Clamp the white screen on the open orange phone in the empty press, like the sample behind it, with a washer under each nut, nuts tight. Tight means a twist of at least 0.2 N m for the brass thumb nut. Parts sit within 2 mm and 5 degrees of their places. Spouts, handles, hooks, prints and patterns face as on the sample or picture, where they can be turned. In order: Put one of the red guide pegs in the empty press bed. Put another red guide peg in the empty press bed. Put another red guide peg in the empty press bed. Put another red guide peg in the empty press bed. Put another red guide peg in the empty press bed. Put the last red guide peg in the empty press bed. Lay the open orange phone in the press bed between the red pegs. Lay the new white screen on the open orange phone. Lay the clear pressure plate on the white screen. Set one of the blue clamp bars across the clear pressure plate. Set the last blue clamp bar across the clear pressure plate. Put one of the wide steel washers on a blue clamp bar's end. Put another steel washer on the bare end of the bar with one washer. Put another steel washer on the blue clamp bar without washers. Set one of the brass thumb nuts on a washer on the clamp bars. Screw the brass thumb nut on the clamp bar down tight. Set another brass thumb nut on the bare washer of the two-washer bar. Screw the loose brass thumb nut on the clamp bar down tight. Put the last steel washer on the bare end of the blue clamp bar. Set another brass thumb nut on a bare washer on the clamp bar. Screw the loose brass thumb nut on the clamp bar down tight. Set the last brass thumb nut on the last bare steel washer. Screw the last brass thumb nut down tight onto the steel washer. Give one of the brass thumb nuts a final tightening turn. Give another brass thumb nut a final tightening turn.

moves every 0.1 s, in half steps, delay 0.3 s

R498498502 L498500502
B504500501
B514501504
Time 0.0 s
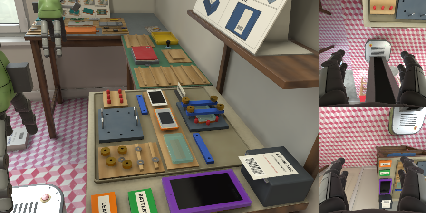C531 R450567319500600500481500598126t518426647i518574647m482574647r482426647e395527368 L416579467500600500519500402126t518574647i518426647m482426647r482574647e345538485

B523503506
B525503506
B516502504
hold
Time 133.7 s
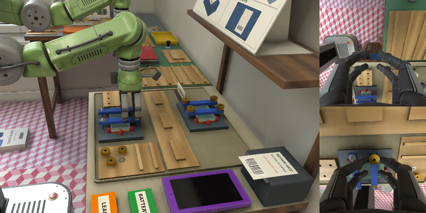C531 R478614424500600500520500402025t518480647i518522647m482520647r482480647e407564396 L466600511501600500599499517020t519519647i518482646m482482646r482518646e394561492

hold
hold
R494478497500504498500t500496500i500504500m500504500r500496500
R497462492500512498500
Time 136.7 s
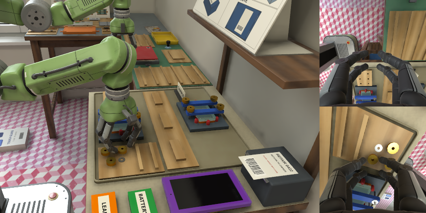C531 R476623398501600500417500445027t518478647i518522647m482522647r482478647e400574390 L466600511500600500599500517020t519519647i518482646m482482646r482518646e395561493

Rt500514495i500480492m500481492r500518493
Rm500487495
Rt500514495i500481493r500508497
hold
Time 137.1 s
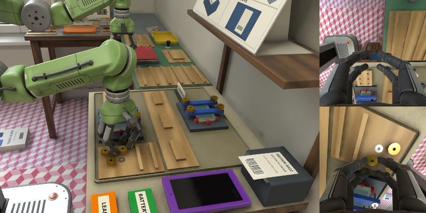C531 R476624398500600500417500445020t518482646i518518646m482512644r482488644e400575390 L466600511500600500599500517020t519519647i518482646m482482646r482518646e395561493

hold
Rt500513495i500480492
hold
R496496501500494500500
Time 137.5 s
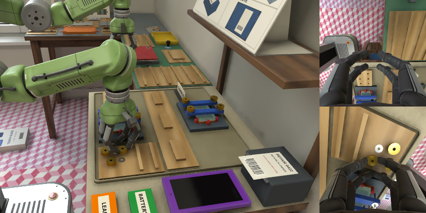C531 R476624398501600500417500445018t518483646i518517646m482506642r482494642e400575390 L466600511500600500599500517020t519519647i518482646m482482646r482518646e395561493

R491490507500484500500
R479478517500462500500
R468462530500436500500
R458448539500416500500
R454442544500406500500
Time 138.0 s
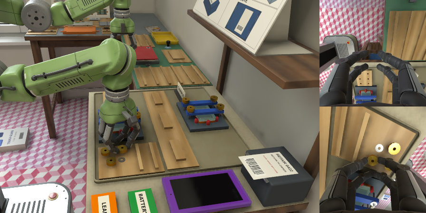C531 R476623399501600500420500441018t518483646i518518646m482506642r482494642e400574390 L466601511500600500599500517020t519519647i518482646m482482646r482518646e395561493

R454448544500402502500e476470501
R456460544500402502500e480484499
R458480543500406502500e480494499
R458502541500410500500
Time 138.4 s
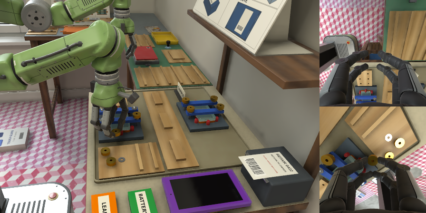C531 R467612407501600500470500405018t518483646i518517646m482506642r482494642e393567390 L466600511500600500599500517020t519519647i518482646m482482646r482518646e395561493

R465514532500428500500
R479516519500458502500
R491512507502482502500
hold
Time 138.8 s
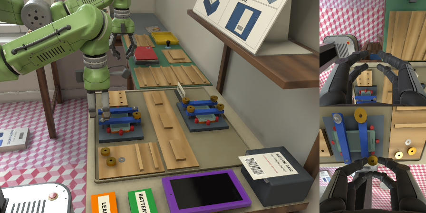C531 R460609415501600500528499404018t518483646i518517646m482506642r482494642e389566389 L466601511500600500599500517020t519519647i518482646m482482646r482518646e395561493

hold
R498498500
hold
hold
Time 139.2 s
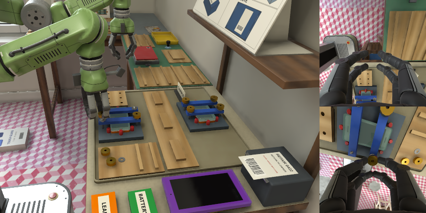C531 R457612417500600500547500412018t518483646i518517646m482506642r482494642e387567389 L466601511500600500599500517020t519519647i518482646m482482646r482518646e395561493

R498500500
R498502500
R498502500
R498504500
R498506500
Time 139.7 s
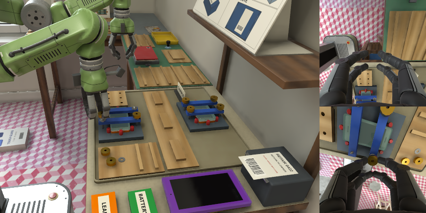C531 R457612418500600500546500411018t518483646i518517646m482506642r482494642e387567389 L466600511500600500599500517020t519519647i518482646m482482646r482518646e395561493

R498506500
hold
R498500500
hold
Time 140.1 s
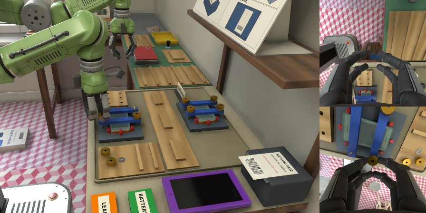C531 R457613418500600500546500411018t518483646i518518646m482506642r482494642e387567389 L466600511500600500599500517020t519519647i518482646m482482646r482518646e395561493

hold
R498498502500514500500
R495498503500530500500
R495500505500540498500
R495500505500538500500t500510497i500485495m500494498r500506498
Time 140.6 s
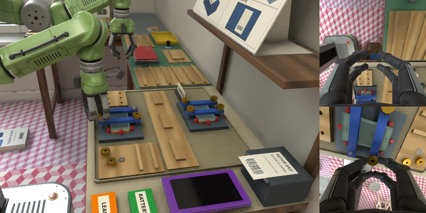C531 R457614417500600500546500411018t518483646i518518646m482506642r482494642e387568389 L466600511500600500599500517020t519519647i518482646m482482646r482518646e395561492

R496500501500524500500t500503499i500495498m500498499r500502499
R496500499t500499500i500501500m500501500r500499500
R492500497t500499500i500501500m500501500r500499500
R486500496t500499500i500501500m500502500r500499500
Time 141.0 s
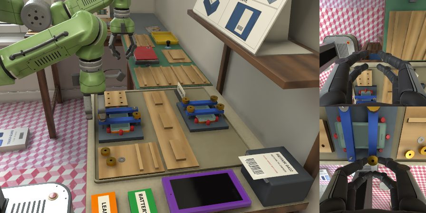C531 R456613419500600500522500402019t518483646i518518646m482506643r482494643e387569389 L466600511500600500599500517020t519519647i518482646m482482646r482518646e395561493

R480500495m500501500r500499500
R476498495
R475498495m500502500r500497500
R478498495m500508502r500493502
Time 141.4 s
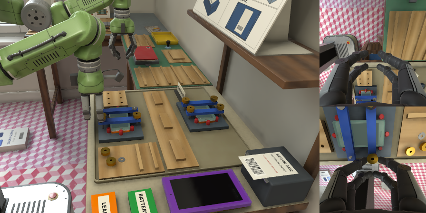C531 R455614418501600500520500402023t518481646i518520646m482508643r482492643e386569389 L466601511500600500599500517020t519519647i518482646m482482646r482518646e395561493

Rm500509503r500491503
Rm500508503r500492503
R498500500m500505502
Rm500503501r500497501
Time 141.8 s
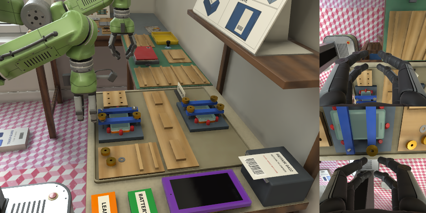C531 R450613417501600500520500402023t518481646i518520646m482512644r482488644e382569387 L466600511500600500599500517020t519519647i518482646m482482646r482518646e395561493

Rt500499500
hold
Rm500501500
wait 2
R543500494
R586500493
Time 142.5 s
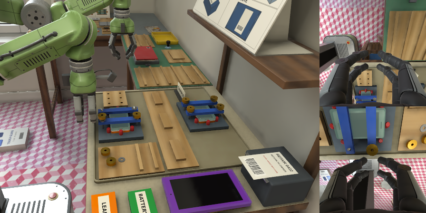C531 R450614417501600500520500402023t518480646i518520646m482519646r482481646e382569387 L466600511500600500599500517020t519519647i518482646m482482646r482518646e395561493

R605498514500500500500
R588498534t501506499
R520496533
R441498516t500501500
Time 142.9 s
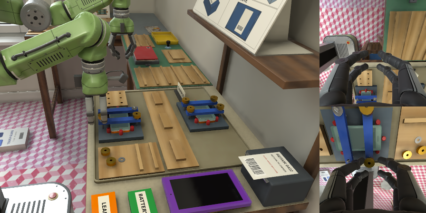C531 R461614417500600500520500402027t518476647i518520646m482519646r482481646e389569389 L466600511501600500599499517020t519519647i518482646m482482646r482518646e395561493

R397498484
R402498464m500494499
R476500467
R557502483m500499500
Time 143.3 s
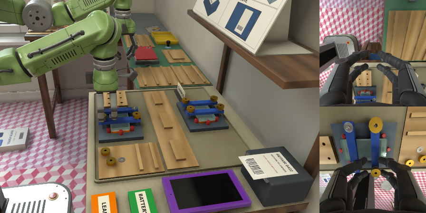C531 R461614422500600500520500402023t519481646i518520646m482525647r482480646e394569392 L467601511500600500599500517020t519519647i518482646m482482646r482518646e395561492

R601502514
R594500533
R522498533
R441498516
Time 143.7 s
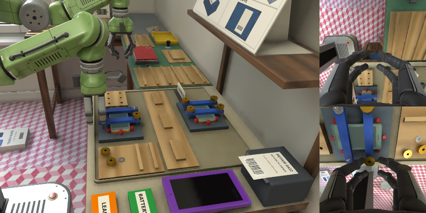C531 R460614417500600500520500402028t518476648i518520646m482520646r482480646e388569389 L465600511501600500599499517020t519519647i518482646m482482646r482518646e395561493

R395496486
R400498464
R476500467
R559502484
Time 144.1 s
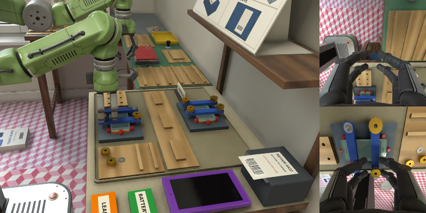C531 R461614422500600500520500402024t518480647i518520646m482525648r482480646e394569392 L467601511500600500599500517020t519519647i518482646m482482646r482518646e395561492

R603502514
R596502533
R522498533r500501500
R439498516
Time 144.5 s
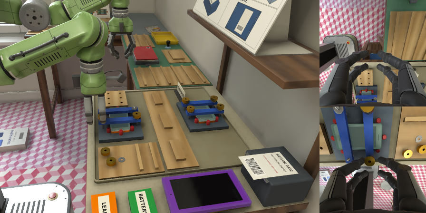C531 R460614417501600500520500402028t518476648i518520646m482520647r482480646e388569389 L465600511501600500599499517020t519519647i518482646m482482646r482518646e395561493

R393496483
R400498464
R478498467
R559502484
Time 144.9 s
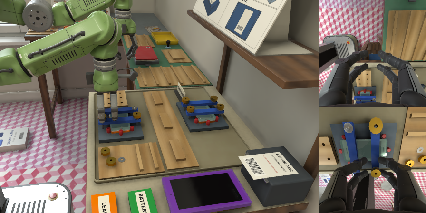C531 R461614422500600500520500402024t518480647i518520646m482525648r482480647e394569392 L467601511500600500599500517020t519519647i518482646m482482646r482518646e395561492

R603502514
R594502533
R520498533
R439498516
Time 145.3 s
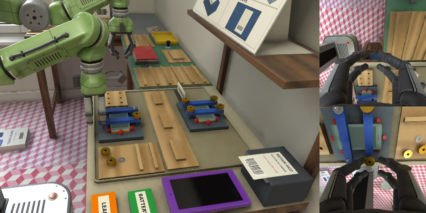C531 R460614417500600500520500402028t518476648i518520646m482520647r482480647e388569389 L465600511501600500599499517020t519519647i518482646m482482646r482518646e395561493

R395496484
R402498464
R478500467
R559502484
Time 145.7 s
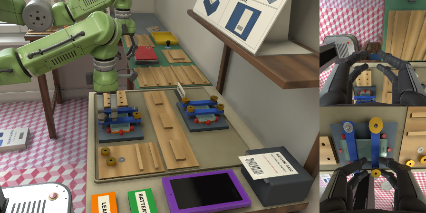C531 R461614422500600500520500402024t518480647i518520646m482525648r482480647e394568392 L467601511500600500599500517020t519519647i518482646m482482646r482518646e395561492

R603502514
R594500533
R520498533
R437498516
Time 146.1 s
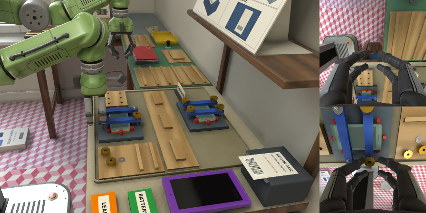C531 R460614417500600500520500402028t518476648i518520646m482520647r482480647e388569389 L465600511501600500599499517020t519519647i518482646m482482646r482518646e395561493

R393498483
R402498464
R478500467
R559502484
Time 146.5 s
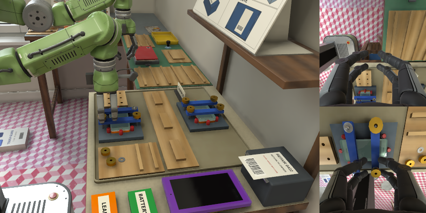C531 R461614422500600500520500402024t518480647i518520646m482525648r482480647e394568392 L467601511500600500599500517020t519519647i518482646m482482646r482518646e395561492

R601502514
R594502533
R520500533
R439500516
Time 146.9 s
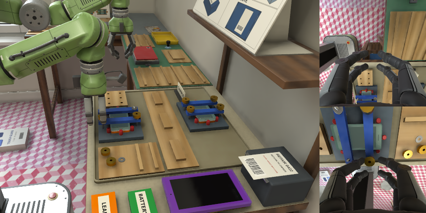C531 R463614418500600500520500402025t518479647i518520646m482520647r482478647e393568391 L466600511501600500599499517020t519519647i518482646m482482646r482518646e395561493

R395496484
R402498464
R478500467
R559504484
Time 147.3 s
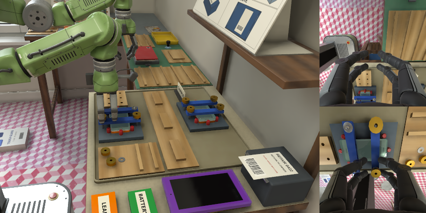C531 R461615422500600500520500402024t518480647i518520646m482525648r482480647e394568392 L467601511500600500599500517020t519519647i518482646m482482646r482518646e395561492

R603502514
R594500533
R520498533
R437500516
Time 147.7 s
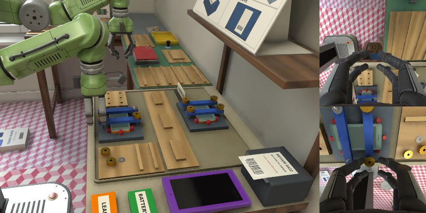C531 R460614417501600500520500402028t518476648i518520646m482520647r482480647e388568389 L465600511501600500599499517020t519519647i518482646m482482646r482518646e395561493

R395498486
R402498464
R478498467
R559502484
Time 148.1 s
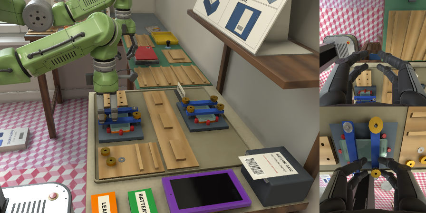C531 R458615421501600500520500402025t518480647i518521647m482522647r482480647e389569390 L466601511500600500599500517020t519519647i518482646m482482646r482518646e394561492

R603502514
R592502533
R520500533
R439498516
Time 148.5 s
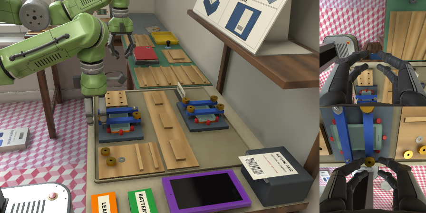C531 R460614417501600500520500402027t518477647i518520646m482520647r482480647e388568389 L465600511501600500599499517020t519519647i518482646m482482646r482518646e395561493

R393498483
R402498464
R478500467
R559502484
